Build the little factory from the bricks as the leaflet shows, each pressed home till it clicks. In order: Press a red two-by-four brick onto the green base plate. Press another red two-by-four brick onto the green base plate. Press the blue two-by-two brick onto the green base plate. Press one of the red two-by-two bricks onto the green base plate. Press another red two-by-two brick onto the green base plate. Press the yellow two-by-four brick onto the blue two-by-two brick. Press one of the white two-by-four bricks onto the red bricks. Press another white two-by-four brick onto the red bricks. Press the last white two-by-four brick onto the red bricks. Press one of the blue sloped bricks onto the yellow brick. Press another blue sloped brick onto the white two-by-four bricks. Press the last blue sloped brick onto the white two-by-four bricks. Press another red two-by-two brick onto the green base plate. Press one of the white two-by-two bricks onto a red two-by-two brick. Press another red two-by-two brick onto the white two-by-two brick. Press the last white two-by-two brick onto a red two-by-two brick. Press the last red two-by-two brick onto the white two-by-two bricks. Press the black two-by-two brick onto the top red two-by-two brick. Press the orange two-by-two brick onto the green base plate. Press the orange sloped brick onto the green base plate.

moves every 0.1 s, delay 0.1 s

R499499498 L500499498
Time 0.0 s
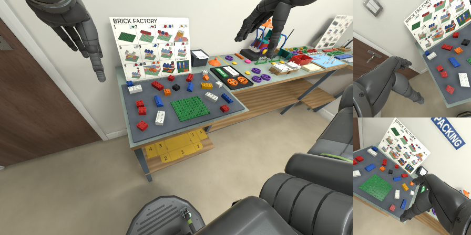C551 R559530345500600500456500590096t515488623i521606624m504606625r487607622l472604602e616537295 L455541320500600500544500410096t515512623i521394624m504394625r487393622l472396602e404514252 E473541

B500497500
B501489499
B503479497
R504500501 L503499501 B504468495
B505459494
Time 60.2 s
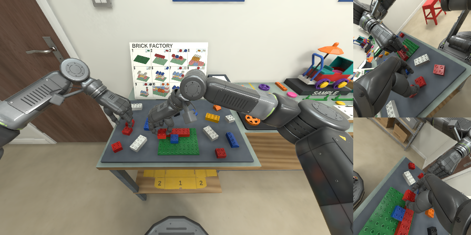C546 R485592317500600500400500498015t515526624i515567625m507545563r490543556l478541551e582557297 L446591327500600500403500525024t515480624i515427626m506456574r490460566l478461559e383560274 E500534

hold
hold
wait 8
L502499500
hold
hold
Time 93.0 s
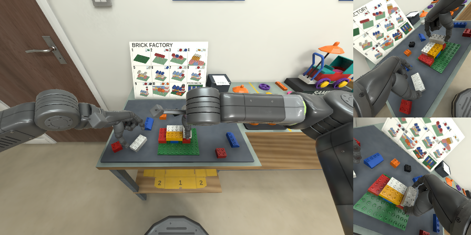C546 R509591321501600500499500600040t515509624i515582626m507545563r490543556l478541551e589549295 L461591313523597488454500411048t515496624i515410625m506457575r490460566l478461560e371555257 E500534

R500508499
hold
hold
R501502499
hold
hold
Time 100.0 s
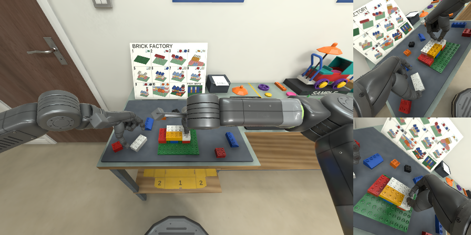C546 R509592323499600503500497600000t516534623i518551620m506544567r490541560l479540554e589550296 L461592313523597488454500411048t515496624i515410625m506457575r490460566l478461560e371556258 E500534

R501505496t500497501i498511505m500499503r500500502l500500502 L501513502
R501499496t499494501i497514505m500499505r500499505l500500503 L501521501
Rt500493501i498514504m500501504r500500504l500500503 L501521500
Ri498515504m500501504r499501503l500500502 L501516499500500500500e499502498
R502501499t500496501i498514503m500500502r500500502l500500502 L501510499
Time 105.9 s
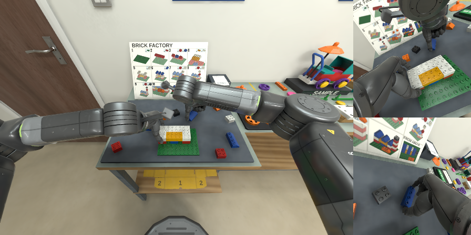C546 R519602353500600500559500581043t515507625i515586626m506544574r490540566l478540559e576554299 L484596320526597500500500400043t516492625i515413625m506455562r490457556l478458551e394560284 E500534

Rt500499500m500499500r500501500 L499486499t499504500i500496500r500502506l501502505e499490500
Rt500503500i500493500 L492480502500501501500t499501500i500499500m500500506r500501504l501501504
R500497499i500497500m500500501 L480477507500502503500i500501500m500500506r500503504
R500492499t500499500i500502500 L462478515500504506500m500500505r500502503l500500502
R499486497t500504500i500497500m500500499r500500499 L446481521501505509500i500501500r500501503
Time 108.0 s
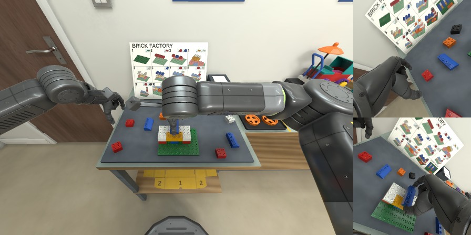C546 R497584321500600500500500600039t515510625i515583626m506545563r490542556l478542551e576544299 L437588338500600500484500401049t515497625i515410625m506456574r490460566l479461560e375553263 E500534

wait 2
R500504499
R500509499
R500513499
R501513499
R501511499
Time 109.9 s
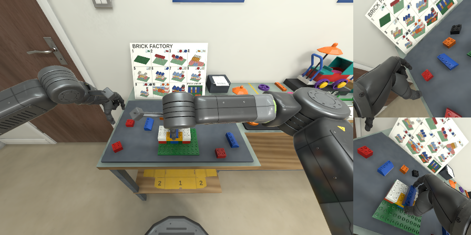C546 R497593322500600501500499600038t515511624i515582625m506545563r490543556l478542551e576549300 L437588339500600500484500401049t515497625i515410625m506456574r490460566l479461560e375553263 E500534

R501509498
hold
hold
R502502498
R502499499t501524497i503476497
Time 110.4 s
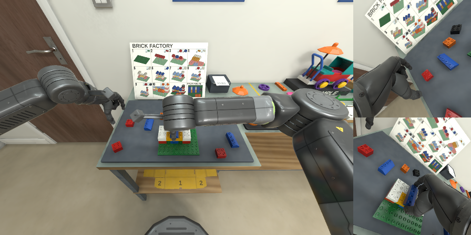C546 R497594321500600501500499600038t515511624i514582625m506545563r490543556l478542551e576550299 L437588339500600500484500401049t515497625i515410625m506456574r490460566l479461560e375553263 E500534

Rt500508500i501492500
Rt500499500i500501500
Rt500499500
Rt500499500i500502500
Rt500498500i500502500
Rt500495500i500505500m500500502r500499501l500499501
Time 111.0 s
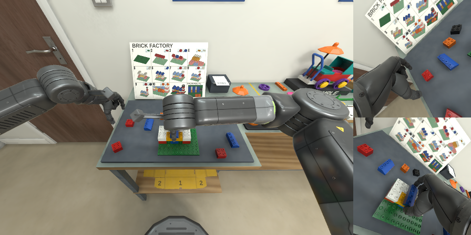C546 R497594321500600500500500600042t515508624i514585625m506545563r490543556l478542551e577550299 L437588338500600500484500401049t515497625i515410625m506456574r490460566l479461560e375553263 E500534

Rt500495500i500506500m500499506r500497503l500500503
Ri501503500m500498507r500498506l500499503
Rt500499500m500499507l501497504
Rm500500505r500500503l501498505
R501498499m500501504r500500502l500500503
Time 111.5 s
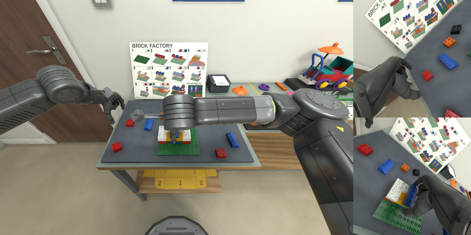C546 R497594321500600500500500600048t515503624i515590625m506543571r490540562l478539555e577550299 L437588338500600500484500401049t515497625i515410625m506456574r490460566l479461560e375553263 E500534

R501494499r500500502l500501503
R501481499t500501500r500500502l500500502
R501471499r500500502e499482499
R500475499r500500502
hold
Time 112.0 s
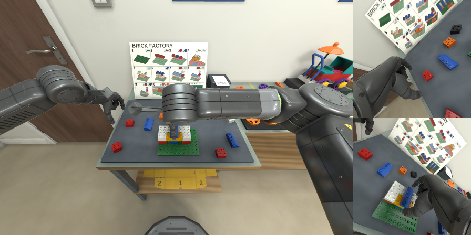C546 R497586321500600500500500600048t515504624i515590625m506544574r490540565l478539559e576546299 L437588338500600500484500401049t515497625i515410625m506456574r490460566l479461560e375553263 E500534

hold
hold
R500499499t500503500i500496500
R498499498t500509500i500491500
Rt500512500i500487500
Rt500511500i500487500
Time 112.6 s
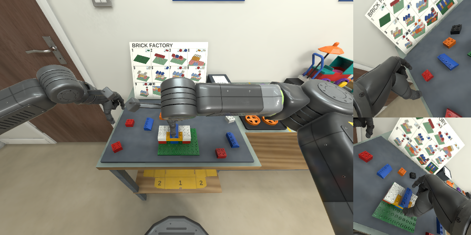C546 R497585320500600500500500600043t515507624i515586625m506544574r490540566l478539559e576544299 L437588338500600500484500401049t515497625i515410625m506456574r490460566l479461560e375553263 E500534

Rt500510500i500488500
Rt500509500i500488500
Rt500509500i500488500
Rt500509500i501488500
Rt500510500i500495500
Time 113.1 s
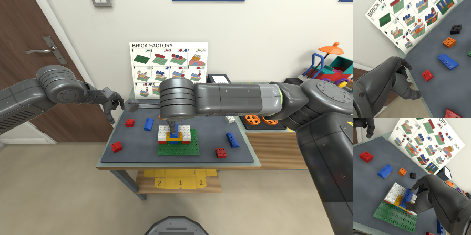C546 R496585320500600500500500600017t515523624i515566625m506544574r490540566l478539559e575544299 L437588338500600500484500401049t515497625i515410625m506456574r490460566l479461560e375553263 E500534

Rt500511500i501495500
Rt501503499i501495499
Rt501511496i502484495m500500498r500500498l501500498
Rt500503500i500499500m499500500r500500501l501500500
Rt500508498i501495498m500500499r500500499l500500499
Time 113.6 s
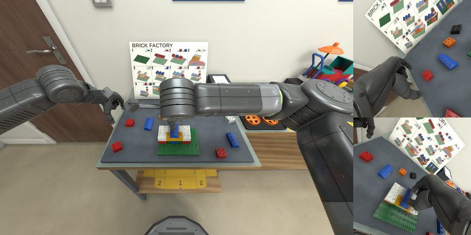C546 R496585320500600500500500600000t516535623i516554624m506544574r490540565l479539559e575544299 L437588338500600500484500401049t515497625i515410625m506456574r490460566l479461560e375553263 E500534

R501501499t501507498i501496498m500500497r500500497l500500497
R501504499t499497501i499504501m500500501r500500501l500500501
R501507499t500499501i500502501m500499500r500501500l500500501
R501509499m500500499r500501499l500501500
R501511498t500499500i499504501m500500501r500500501l500500501
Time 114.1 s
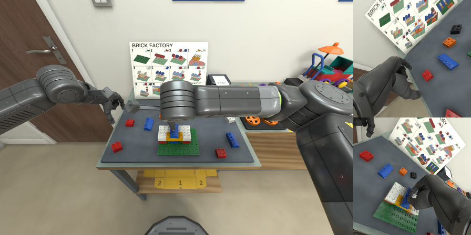C546 R496586320500600500500500600000t515538623i517553624m506543573r490540565l479539559e575545299 L437588338500600500484500401049t515497625i515410625m506456574r490460566l479461560e375553263 E500534

R501515498t501504499i500501500m500500501r500500501l501500500
R501518497t501508498i500497500m500500497r500500498l500500498
R501520497t501510497i501495499m500500497l501500497
Rt501514495i501492497m500500497
R501521497t501512496i501494498m500500497r500500497l501501498
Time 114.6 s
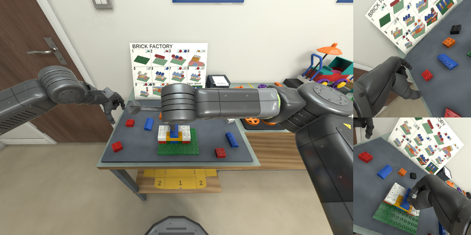C546 R496587322499600503501497600000t515537624i517551623m506544570r490541563l479540557e576547300 L437588339500600500484500401049t515497625i515410625m506456574r490460566l479461560e374553264 E500534

Rt502496502i499507503m500499503r500500504l500500502
Rt503494503
Rt504492504l500500502
R503513502t504488504i498511502m500501502l500500502
R503504501t505487504i498512502
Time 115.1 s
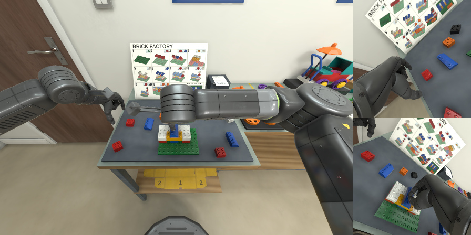C546 R496588321499600501500499600000t513541622i517551624m506542573r490540566l479539558e576547300 L437588339500600500484500401049t515497625i515410625m506456574r490460566l479461560e375553264 E500534

R503500501t505485504i498514502m500501501
Rt504485504i497515503
Rt503488502i497517504
Ri497517504
R501502498t500491501i497514503
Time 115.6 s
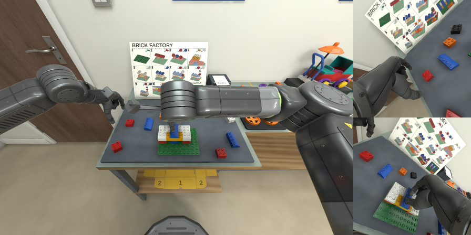C546 R496586320500600500500500600003t517532625i516558624m506544574r490540566l479539559e576546299 L437588338500600500484500401049t515497625i515410625m506456574r490460566l479461560e375553263 E500534

R501501498i499503501
R501497498t498492501
R501492498i500502501
R506487498500499500500t497493501i500501500
R515484498t498502499i501497499
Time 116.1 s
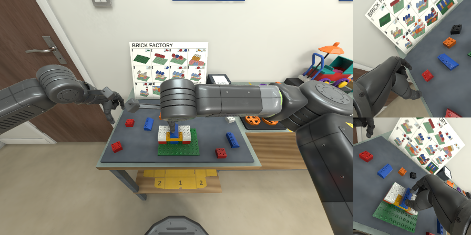C546 R497585320500600500500500600014t517526626i515566627m506544574r490540566l479539559e576545299 L437588338500600500484500401049t515497625i515410625m506456574r490460566l479461560e375553262 E500534

R531485497500499500500t498507499i500495499e531494490 L505496499
R550489496500498500500t499507499i500496499e550497481 L513492499500499500500
R563494496t500498499i500505499e563504473 L528491499500497500500
R568499496500498501500t500490500i500512500e567507464 L544496499500495500500
R568506496499497500500t500484500i499517500 L554503499500495500500
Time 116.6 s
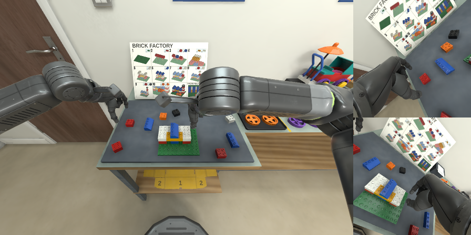C546 R517580319500600501497499600009t515530624i516564625m506544574r490540566l479539559e593544292 L444585338500600500486500401049t515497625i515410625m506456574r490460566l479461560e377552266 E500534

R568510496500497500500t500482500i499518500 L557507499500495500500
R567515495500497500500t500481500i500517500 L549510499500495500500
R566519495500498500500i500512500 L536512499
R556520496500498499500 L520511499501498500500
R541518497 L508509499
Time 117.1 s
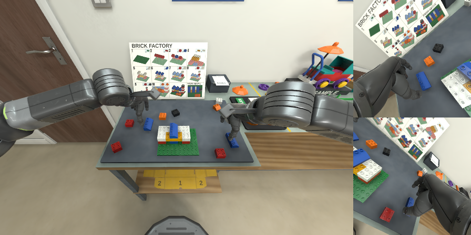C546 R549587317499600500493500600046t515505625i515589626m506544574r490540566l479539559e622551267 L466590338500600500494500400049t515497625i515410625m506456574r490460566l479461560e391553282 E500534

R523513498 Le501499501
R509509499 L498502500
R502504499500500500500
hold
hold
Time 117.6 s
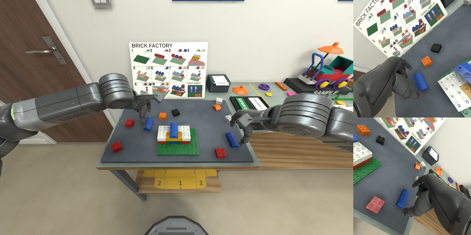C546 R558592317500600500492500600048t515503625i515590625m506544574r490540566l479539559e629554255 L467592338500600500494500400049t515497625i515410625m506456574r490460566l479461560e392553283 E500534

R499499499
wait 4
R498499499 L498499499
hold
hold
hold
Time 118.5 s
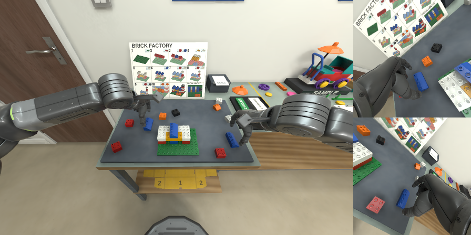C546 R557592317500600500492500600048t515503625i515590625m506544574r490540566l479539559e629554256 L467592338500600500494500400049t515497625i515410625m506456574r490460566l479461560e392553283 E500534

L499509499
L498518500
L498524500
L499520500500500500500
L500514499
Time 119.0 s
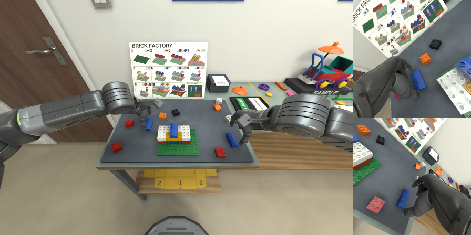C546 R557592317500600500492500600048t515503625i515590625m506544574r490540566l479539559e629554256 L466599339500600500494500400049t515497625i515410625m506456574r490460566l479461560e391556283 E500534

L500508499t500498500i500503500
L500504499t500493500i500505500
L500502499t500490500i500505500
Lt500496500i500505500
Lt500502500i500501500
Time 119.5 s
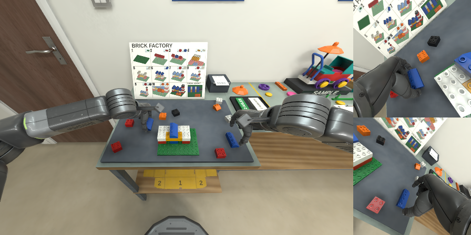C546 R557592317500600500492500600048t515503625i515590625m506544574r490540566l479539559e629554256 L466602339500600500494500400040t515490625i515414625m506456574r490460566l479461560e391559282 E500534

L499498499t500497500i500506500m500500499
L499496499t501490500i501511500m500500497r500500497l500500497
L499492499t501485499i501515499
L501487498m500500497r500500497
L508479491500499500500t501485499i501515499m500500497r500500497l501500498
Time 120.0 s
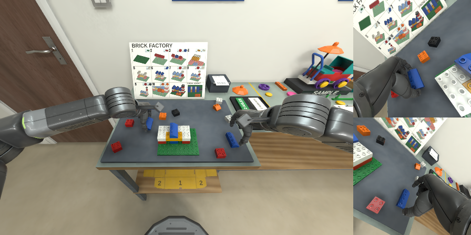C546 R557592317500600500492500600048t515503625i515590625m506544574r490540566l479539559e629554256 L466601339500600500494500400039t515491625i516417625m506456571r490460563l479460557e391558282 E500534

L517473482500498500500m500500497r500500497l501499498e511484509
L532467467500497500500m500500497r500500497l501499498e521479516
L543465456500496500500m500500497r500500497l500500498
L540469460500496500500
L528476472m500500497r500499497l500500498
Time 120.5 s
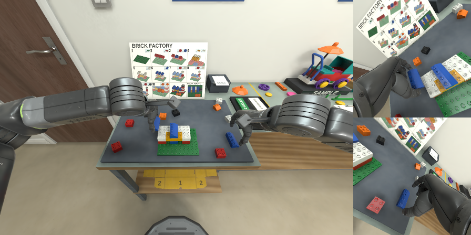C546 R557592317500600500492500600048t515503625i515590625m506544574r490540566l479539559e629554256 L479587326500600501498501400039t515490625i516417626m506456567r491460559l479460554e399551288 E500534

L513488486
L504497494499500500500
L499503498m500499498r499499499l500499499
L499504499
hold
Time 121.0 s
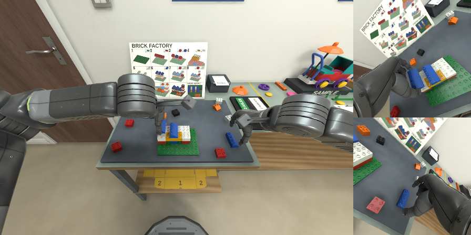C546 R557592317500600500492500600048t515503625i515590625m506544574r490540566l479539559e629554256 L485584320500600500500500400039t515490625i516417626m506456564r490459557l479459552e406547292 E500534

Lr500498499l500499499
hold
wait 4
L498504499500499500500
L497509500
L497513500
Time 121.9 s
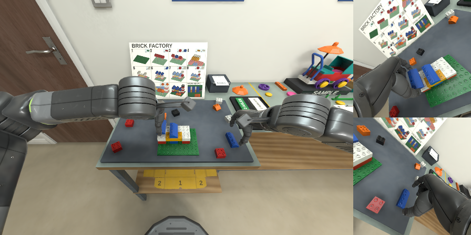C546 R557592317500600500492500600048t515503625i515590625m506544574r490540566l479539559e629554256 L484585321500600500501500400039t515490625i516417626m506455563r490457556l478458551e406548292 E500534

L498513499
L499510499
L499507499
L499504499
hold
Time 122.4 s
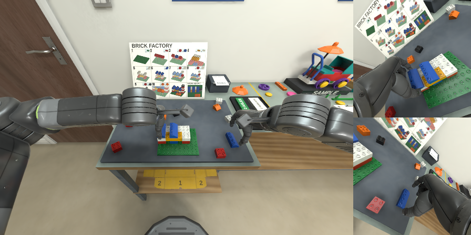C546 R557592317500600500492500600048t515503625i515590625m506544574r490540566l479539559e629554256 L484590321500600500501500400039t515491625i516417626m506455563r490457556l478458551e405551292 E500534

hold
R499499500
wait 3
L499504499t501476497i501523497
L499508499t502468494i502531494
L499513498t503467493i503531493
L498516498t503466493i503532493e500505500
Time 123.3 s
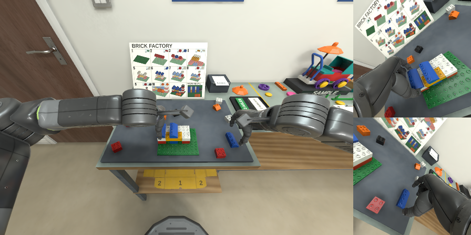C546 R557592317500600500492500600048t515503625i515590625m506544574r490540566l479539559e629555256 L484591321500600500501500400039t514490625i515418625m506455563r490457556l478458551e405552292 E500534

Re500497500 Lt504467493i504532493
Lt503467494
hold
L499505498
hold
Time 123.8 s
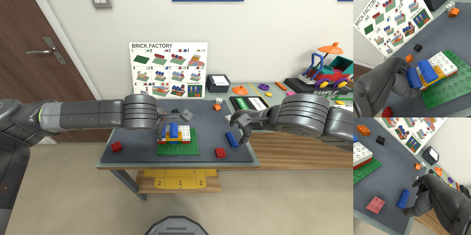C546 R557592317500600500492500600048t515503625i515590625m506544574r490540566l479539559e629554256 L484594321500600501501501400038t515490624i515418625m506455563r490457556l478458551e405552292 E500534

L499504499
L499500499
L499499499t501483498i501516498
Lt499500500i499500500
Lt500501500i500499500
Lt500501500i500499500
Lt500501500i501499500
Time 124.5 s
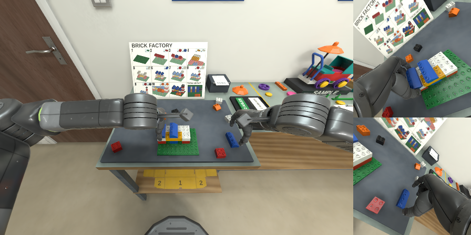C546 R557592317500600500492500600048t515503625i515590625m506544574r490540566l479539559e629554256 L484593321500600500501500400041t514492624i515416625m506455563r490457556l478458551e405552292 E500534

Lt500502500i500498500
Lt500506500i500493500m500501504r500502504l501502502
Lt500505500i500494500m500502507r500501503l500501502
Lt500503500i500497500m500502507r500502507l501502505
Lm500500506l500501503
L499498499t501499500i500501500m500499505r500500504l501502504
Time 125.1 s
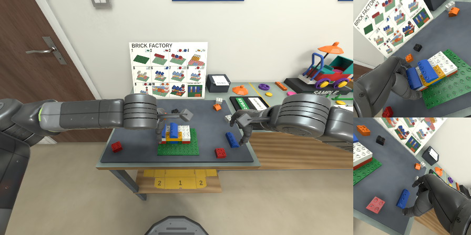C546 R557592317500600500492500600048t515503625i515590625m506544574r490540566l479539559e629554256 L484594321500600500501500400049t515497624i515409625m506457570r490459561l479460555e405552292 E500534

L499497499r500500502
L499489499t500499500r500500502l501501502
L500475499l500500502
L500471499r500500502
L500481499
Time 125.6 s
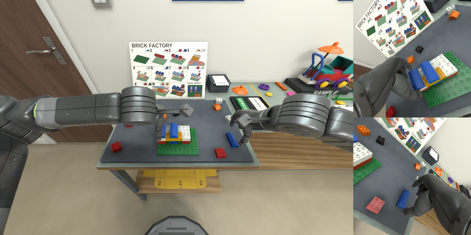C546 R557592317500600500492500600048t515503625i515590625m506544574r490540566l479539559e629554255 L484588321500600500501500400048t515496624i515410625m506456574r490459565l479462558e405550292 E500534

hold
Ll500500501
hold
Lt500497500i500504500
Lt500492500i500509500
Lt500488500i500513500
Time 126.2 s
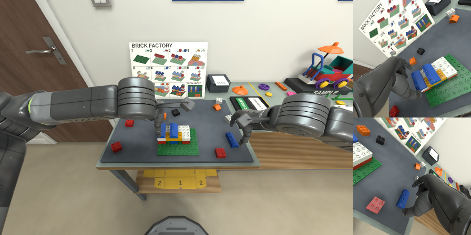C546 R557592317500600500492500600048t515503625i515590625m506544574r490540566l479539559e629554256 L484585321500600500501500400046t515495624i515412625m506456574r490459566l479461560e405548292 E500534

Lt500489500i500512500
L498499499t500490500i500512500
Lt500491500i500512500
Lt500491500i500512500
Lt500491500i500512500
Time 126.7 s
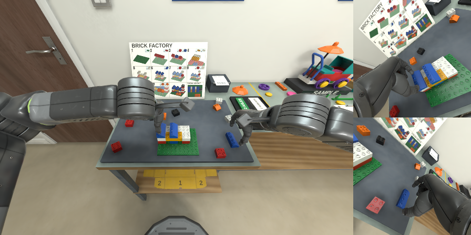C546 R557592317500600500492500600048t515503625i515590625m506544574r490540566l479539559e629554256 L484585321500600500501500400020t515479624i515431625m506456574r490459566l479461560e405548292 E500534

Lt500490500i500505500
Lt500489500i500506500
Lt501497499i501506499
Lt502489496i503516495m500500498r500500498l500499498
Lt500497500i500501500m500500501r500501500l500499500
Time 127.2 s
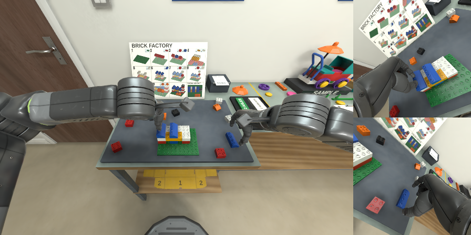C546 R557592317500600500492500600048t515503625i515590625m506544574r490540566l479539559e629554256 L484585321500600500501500400002t515467624i516444625m506456574r490459566l479461560e405548292 E500534

Lt500493499i500504499m500500499r500500499l500500499
L500500499t501487496i502510496m500500497r500500497l501500498
L500502499t499501501i499496501m500500501r500500501l501500501
L499504499m500500502
L499507498r500500502l500500502
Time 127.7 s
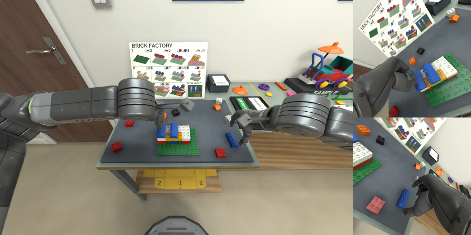C546 R557592317500600500492500600048t515503625i515590625m506544574r490540566l479539559e629554256 L484586321500600500501500400000t515461623i517447624m506457573r490460565l479461559e405548292 E500534

L499509498t500502501
L499512498i500498501
L498516498i500498501
L498519499t501503501i500498501
L498522499i500497501
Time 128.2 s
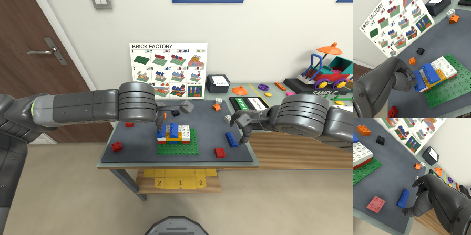C546 R557592318500600500492500600048t515503625i515590625m506544574r490540566l479539559e629554257 L484587322501600502501502400000t514462624i516444625m506456574r490460566l479461560e405550293 E500534

Lt502504501
L496522499i499497501
Lt502505501
Li499496501
Lt502505502i499495501
R498504502 L496515498t503508502i499491501
R498513502 L496505498t503509502i499491501
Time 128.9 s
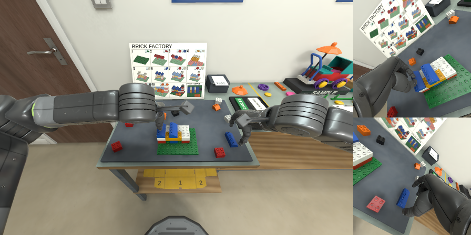C546 R557592318500600500492500600048t515503625i515590625m506544574r490540566l479539559e628554257 L484587322501600502501502400000t514462623i516444625m506456574r490460566l479461560e405550293 E500534

R499520501 L496499499t503511502i498491501e498494499
R499521500 Li498491501e499495499
R499516499 Lt499500500i498492501
R499510498 L499498497t497498500i500502500
R500505498t500504500i500495500 Lt498494499i501505499m500500499
